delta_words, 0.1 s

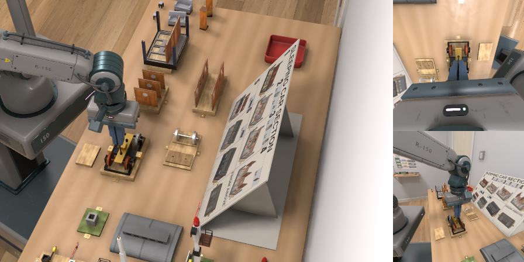R -202 1085 872, 0 100 -1, -98 0 20, 2. Camera 1190, -1 77 64, 100 1 0

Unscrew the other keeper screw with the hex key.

R right 0 ccw 30 close 2
